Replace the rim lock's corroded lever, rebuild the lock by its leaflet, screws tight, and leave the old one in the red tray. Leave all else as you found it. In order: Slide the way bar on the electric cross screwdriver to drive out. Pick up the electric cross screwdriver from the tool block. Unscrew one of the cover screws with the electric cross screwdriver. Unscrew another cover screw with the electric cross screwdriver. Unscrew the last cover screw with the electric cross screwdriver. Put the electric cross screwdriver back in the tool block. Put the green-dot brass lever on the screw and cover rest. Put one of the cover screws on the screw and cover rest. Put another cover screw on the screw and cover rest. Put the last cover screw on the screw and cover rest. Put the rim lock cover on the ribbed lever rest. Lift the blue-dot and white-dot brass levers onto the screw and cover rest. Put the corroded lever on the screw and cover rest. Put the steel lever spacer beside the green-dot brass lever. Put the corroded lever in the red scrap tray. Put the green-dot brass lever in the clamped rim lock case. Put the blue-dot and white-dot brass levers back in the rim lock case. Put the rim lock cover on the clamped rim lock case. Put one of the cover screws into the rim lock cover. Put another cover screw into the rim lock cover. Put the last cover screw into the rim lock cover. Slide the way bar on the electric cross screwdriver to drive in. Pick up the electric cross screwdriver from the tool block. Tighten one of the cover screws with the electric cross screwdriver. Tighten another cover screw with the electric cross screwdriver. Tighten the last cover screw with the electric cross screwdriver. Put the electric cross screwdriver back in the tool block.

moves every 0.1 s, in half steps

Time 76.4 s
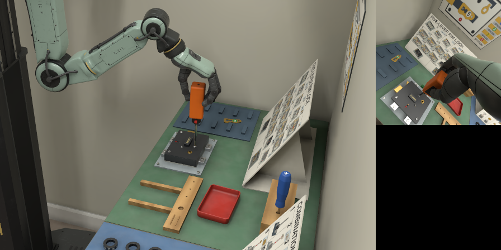C531 R511668576501600503600499496035t520528648i527583650m505582649r484577645e407654582

R498510501
hold
R500510500
hold
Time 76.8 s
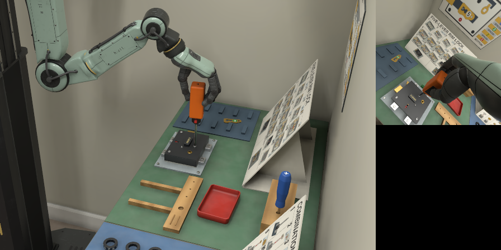C531 R511668576501600503600499496035t520528648i527583650m505582649r484577645e407654582

hold
R498510501
hold
hold
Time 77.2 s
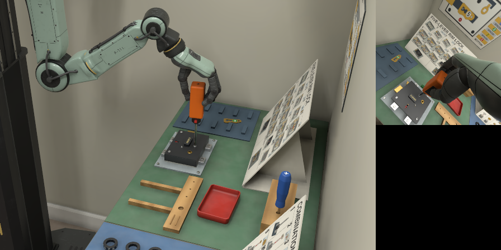C531 R511668576501600503600499496035t520528648i527583650m505582649r484577645e407654582

Rt502532491
hold
hold
hold
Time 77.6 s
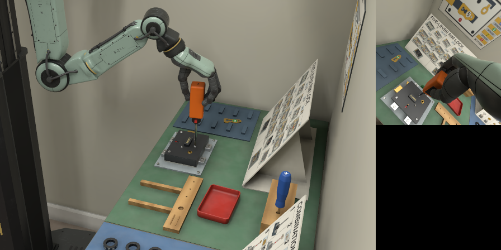C531 R511668576501600503600499496036t520528648i527583650m505582649r484577645e407654582

R500510500
hold
hold
hold
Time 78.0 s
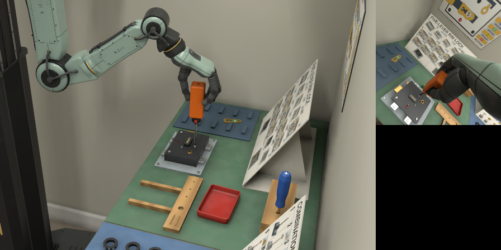C531 R511668576501600503600499496036t520528648i527583650m505582649r484577645e407654582

hold
hold
hold
hold
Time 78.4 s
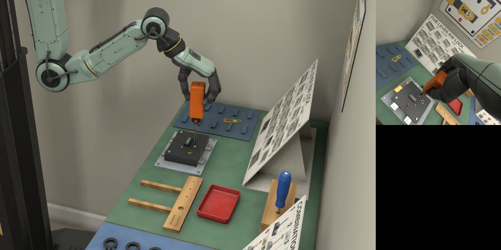C531 R511668576501600503600499496036t520528648i527583650m505582649r484577645e407654582

R499506498
R497500499
R498498501
R498496501
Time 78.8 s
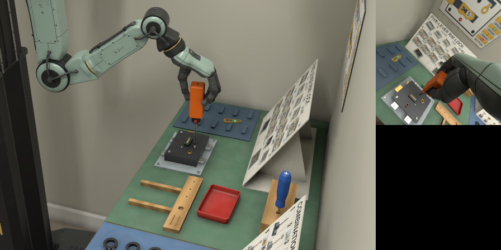C531 R511668576501600503600499496036t520528649i527583650m505582650r484577645e407654582

R497482504
R497470508
R490476523
R480488540
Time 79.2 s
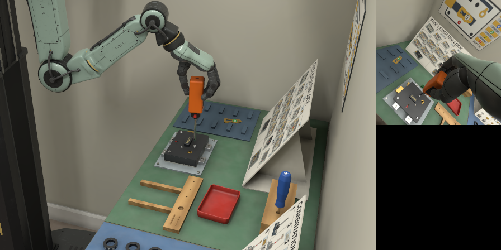C531 R510664578501600503600499496036t519528649i527583650m505582650r484577645e408654582

R474496550500498500500
R471498552
R471498552
R474498550
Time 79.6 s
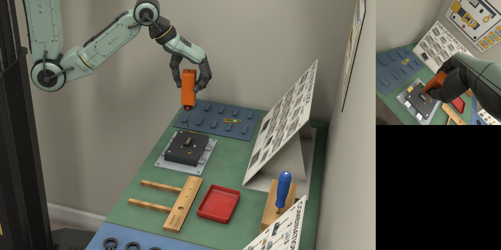C531 R504663590501600502600499496036t519528649i527583650m505582650r484577645e402654582

R478500543
R482498534t504532490
R488498520
hold
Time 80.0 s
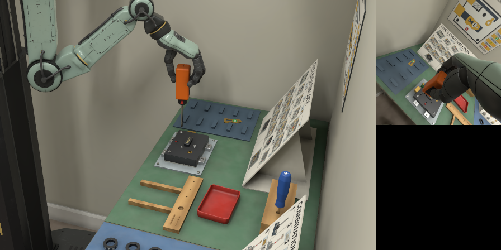C531 R500663597501600502600499496036t520528649i527583650m505582650r484577645e398654580

hold
hold
R502508499
R502526499501500502500
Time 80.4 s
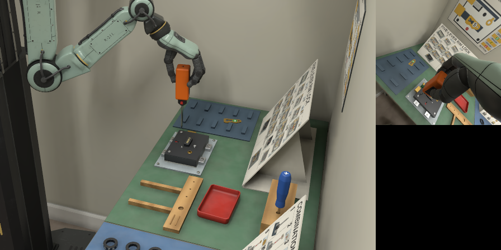C531 R500664597501600503600499496036t520528649i527583650m505582650r484577645e398654580

R502530499
R500520500
R500512500
R498512501
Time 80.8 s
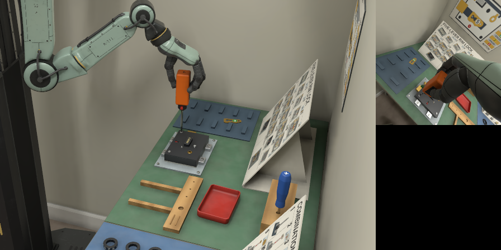C531 R500668597500600503600500496036t520528649i527583650m505582650r484577645e396654580

hold
hold
hold
hold
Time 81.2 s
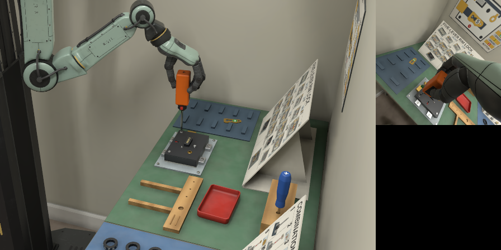C531 R500669597501600503600500496035t520528649i527583650m505582649r484577645e396654580

hold
hold
R500508500
hold
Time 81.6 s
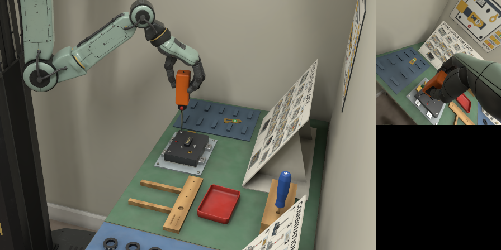C531 R500668597501600503600500496035t520528649i527583650m505582649r484577645e396654580

hold
hold
hold
hold
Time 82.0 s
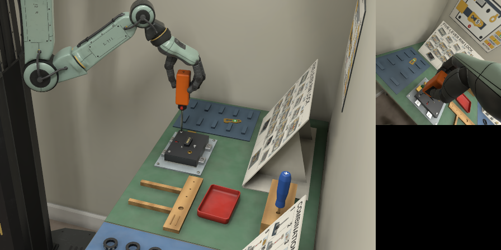C531 R500668597501600503600500496035t520528649i527583650m505582649r484577645e396654580

hold
hold
hold
hold
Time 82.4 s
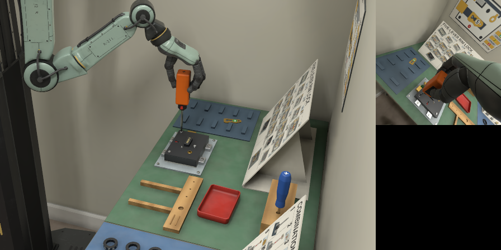C531 R501668597501600503600500496035t520528649i527583650m505582649r484577645e396654580

hold
hold
R499510498
hold
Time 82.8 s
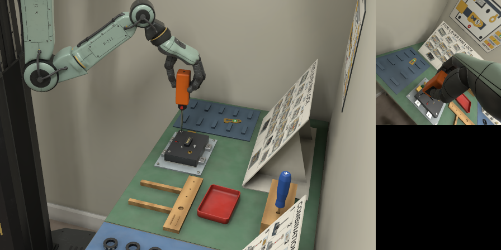C531 R500668597501600503600500496035t520528649i527583650m505582649r484577645e396654580

R498510501
R498508501
hold
R500510500
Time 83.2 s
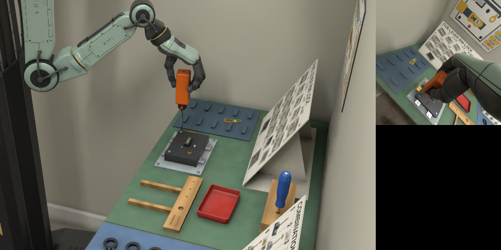C531 R500668597501600503600500496035t520528649i527583650m505582649r484577645e396654580

hold
hold
hold
hold
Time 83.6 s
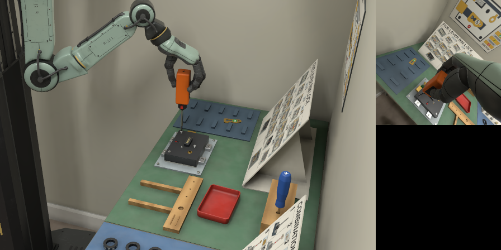C531 R501668597501600503600500496035t520528649i527583650m505582649r484577645e397654580

hold
hold
hold
R497510499
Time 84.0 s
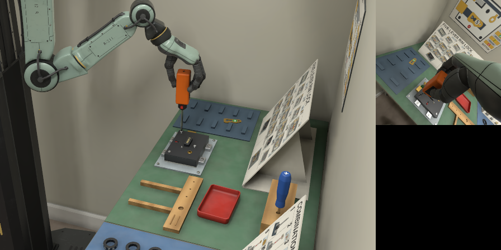C531 R501668597501600503600500496035t520528649i527583650m505582649r484577645e397654580

R497508499
hold
hold
hold
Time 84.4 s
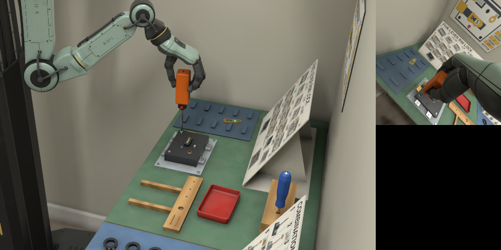C531 R500668597501600503600500496035t520528649i527583650m505582649r484577645e396654580

hold
hold
R500504500
R500500500
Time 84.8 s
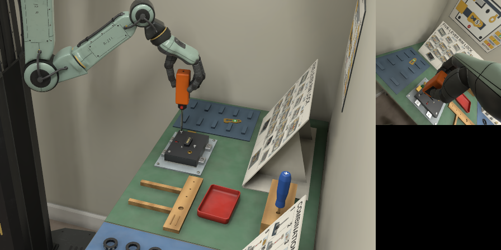C531 R500668597501600503600500496036t520528649i527583650m505582649r484577645e397654580

R498498501
R497494499
R498482496
R498470492500498500500t502532490
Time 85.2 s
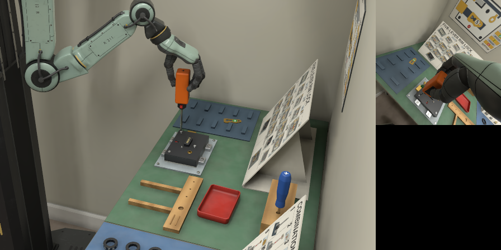C531 R500666597500600503600500496036t520528649i527583650m505582650r484577645e397654580

R493474474500496500500
R488488456500494500500
R484496448500492500500
R482498444500492500500
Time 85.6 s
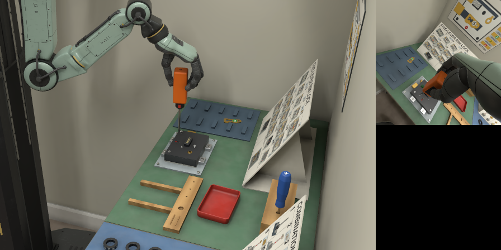C531 R498663590500600503600500500036t520528649i527583650m505582650r484577645e396654582

R481498442498492501500
R482498444498492501500
R483498446498492501500
R483500446498492501500
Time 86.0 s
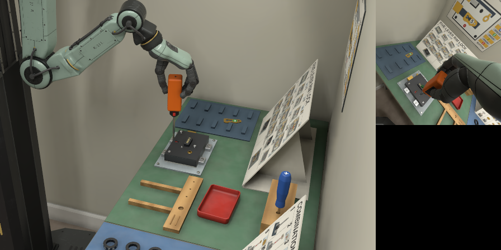C531 R494663576500600503600500507036t519528649i527583650m505582650r484577645e395654585

R484498452498492501500
R487498462500494500500
R493498479
hold
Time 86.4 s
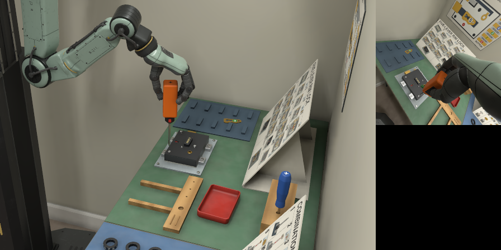C531 R491663568500600503599500512036t519528649i527583650m505582650r484577645e396654586

hold
hold
hold
R500502500
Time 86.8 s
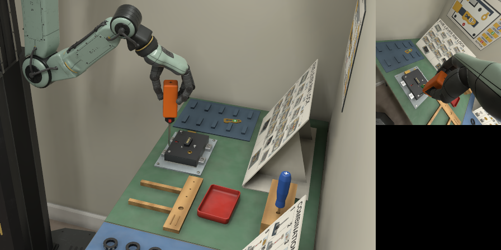C531 R491663568500600503599500512036t519528649i527583650m505582650r484577645e396654586

R498516501498500496500
R498530501
R496526502498500496500
R498514501
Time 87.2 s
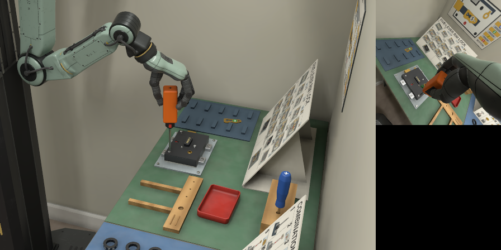C531 R491668568501600502599499512036t519528649i527583650m505582650r484577645e391653588

R500510500
R500512500
R500512500
hold
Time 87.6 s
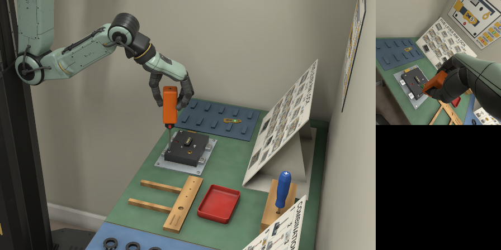C531 R491668568502600501599498512035t519528648i527583650m505582650r484577645e391653588

R500510500
hold
R500510500
hold
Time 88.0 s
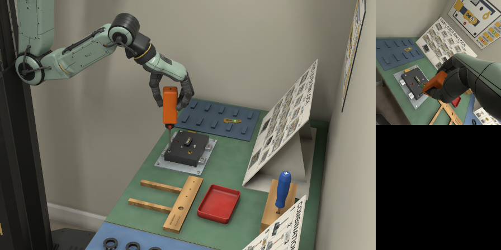C531 R491669568502600501599498512035t519528648i527583650m505582650r484577645e391653588

Rt504531491
hold
hold
R500510500
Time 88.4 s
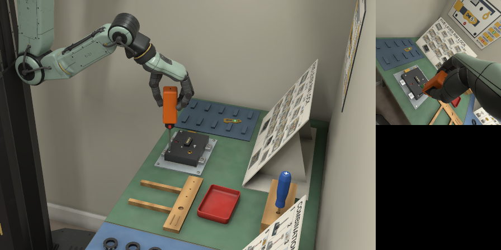C531 R491668568502600501599498512036t520528648i527583650m505582650r484577645e391653588

hold
hold
hold
R500510500
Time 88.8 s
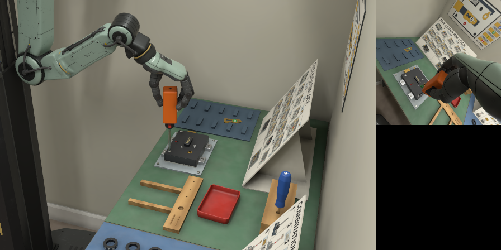C531 R491668568502600501599498512036t520528648i527583650m505582650r484577645e391653588

hold
hold
R500510500
hold
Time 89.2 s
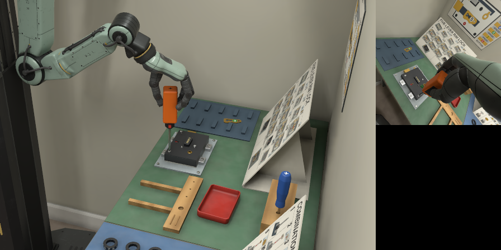C531 R491668568502600501599498512036t520528648i527583650m505582650r484577645e391653588

hold
hold
R498510501
hold
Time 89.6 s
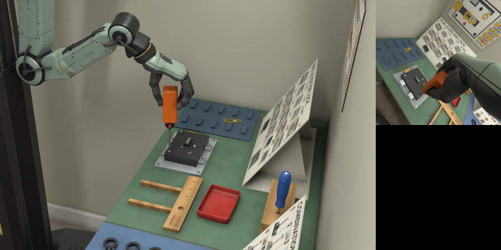C531 R491668568502600501599498512036t520528648i527583650m505582650r484577645e391653588

hold
R500510500
hold
hold
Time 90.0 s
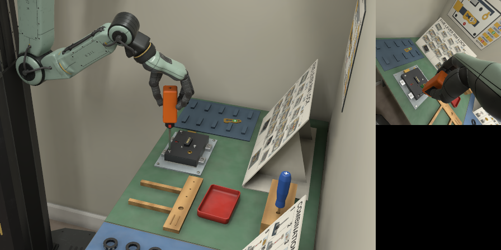C531 R491668568502600501599498512036t520528648i527583650m505582650r484577645e391653588

hold
hold
hold
hold
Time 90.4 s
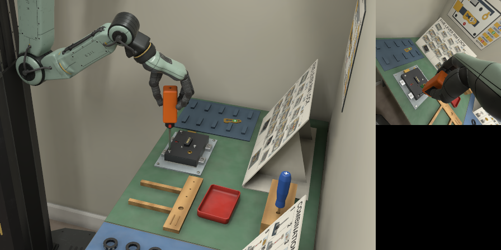C531 R491668568502600501599498512036t520528648i527583650m505582650r484577645e391653588

hold
hold
R500508500
hold
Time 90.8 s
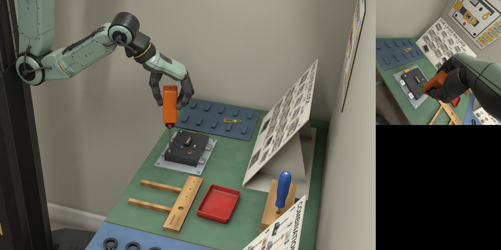C531 R491668568502600501599498512036t520528648i527583650m505582650r484577645e391653588

hold
hold
hold
R498504501
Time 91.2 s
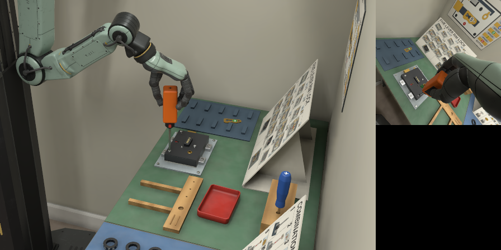C531 R491668568502600501599498512036t520528648i527583650m505582650r484577645e391653588

R498500501
R500498500
R500494500
R502480499
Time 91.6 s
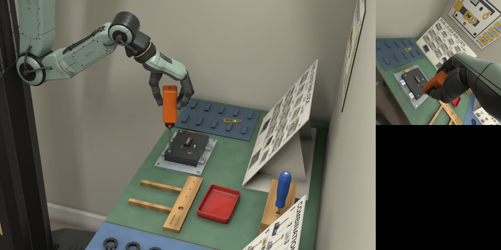C531 R491668568502600502599498512036t520528649i527583650m505582650r484577645e392653588

R510466493500498500500
R533470473500496500500
R557480454500492500500
R572482439501490502500
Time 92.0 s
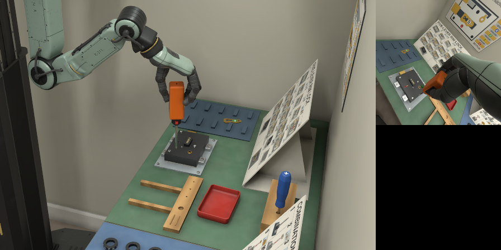C531 R497662563502600502599498515036t520528649i527583650m505582650r484577645e404654583

R578482434501490502500
R580480433500490500500
R580480433499490498500
R578480434499490498500
